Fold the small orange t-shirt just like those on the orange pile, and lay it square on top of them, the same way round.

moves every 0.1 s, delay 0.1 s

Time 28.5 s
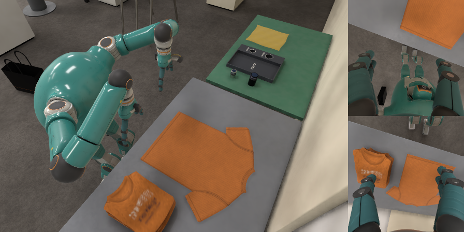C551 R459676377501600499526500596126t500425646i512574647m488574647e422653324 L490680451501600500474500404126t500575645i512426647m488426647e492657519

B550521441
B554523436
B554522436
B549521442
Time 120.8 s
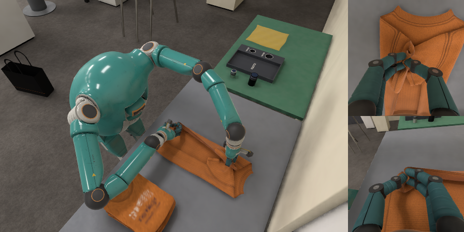C551 R502739423547546575585500447000t500495642i512507645m488506645e428707321 L565736372513599498447506415000t500505642i512492645m488492645e530662440

R498503497504500498500 L496506494500500499500
R498503497504500498500 L496506494500500499500
R498503498503500498500 L497506495500500499500
R499502498502500498500 L497505496500500499500
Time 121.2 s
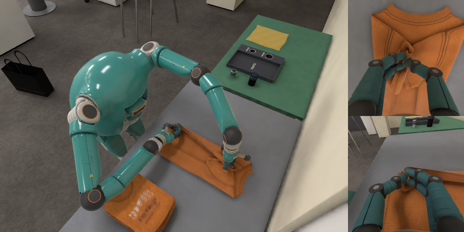C551 R502740422549540578585500447000t500495642i512507645m488506645e425707320 L563739369514599499447506415000t500505642i512492645m488492645e528664437

L498503497
R500500500501500500500
R500500500
hold
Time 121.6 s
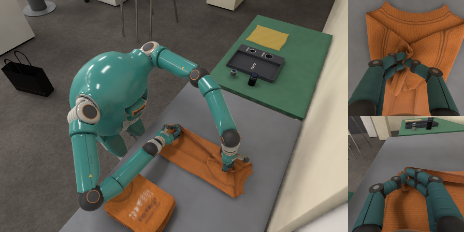C551 R501740421549537579585500447000t500495642i512507645m488506645e424707320 L563740368515599499447507416000t500505642i512492645m488492645e527666436

hold
hold
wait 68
R499500499 L499500498
R498500498 L499500497
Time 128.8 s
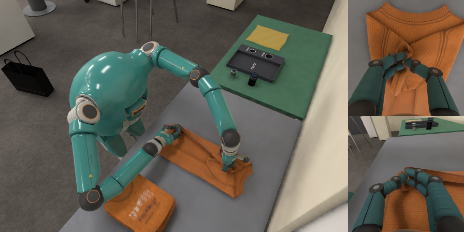C551 R501740421549537579585500447000t500495642i512507645m488506645e424707320 L563740368515599499447507415000t500505642i512492645m488492645e527666436

R497501497 L498501495
R497501497 L497502494
R497500497 L496502494
R496500497500501500500 L497501494
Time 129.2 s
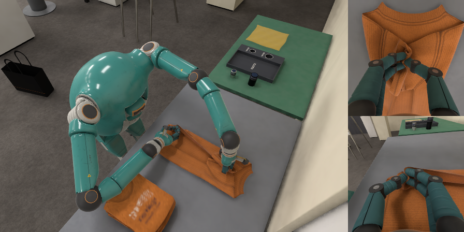C551 R500741420549537579585500447000t500495642i512507645m488506645e422706319 L562741365515599499447507416000t500505642i512492645m488492645e525667434

R497500497 L497501495
R498500497 L497502496
R499500498 L499501497
hold
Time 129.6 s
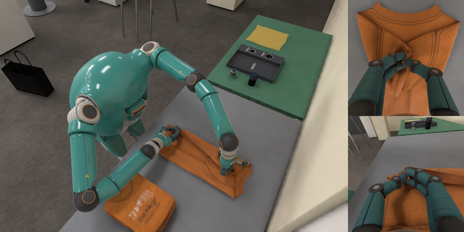C551 R499741418550537578584500446000t500495642i512507645m488506645e421705318 L560741364515599499447507415000t500505642i512492645m488492645e523669432

hold
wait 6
Rt500517491i500485493m500486493 L500500500499500500500t500483490i500514493m500514493
Rt500506497i500494497m500495497 L500500499498500500500t500494497i500506498m500506498
Rt500493502i500505501m500505501 L499500499t500508502i500495501m500495501
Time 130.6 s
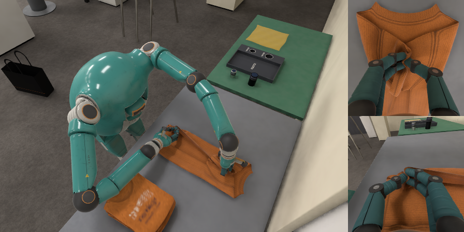C551 R499741418550537578584500446000t500495642i512507645m488507645e421705318 L560741363515599498447506415000t500505642i512492645m488492645e523669432

Rt500490503i500508502m500508502 L498501498498500500500t500511503i500492502m500492502
R499500499t500485504i500512502m500512502 L499501497t500517503i500487502m500487502
Rt500490502i500509501m500507501 L498501497498500500500t500509502i500493501m500492501
Rt500493500i500507500m500507500 L497501497t500508500i500493500m500492500
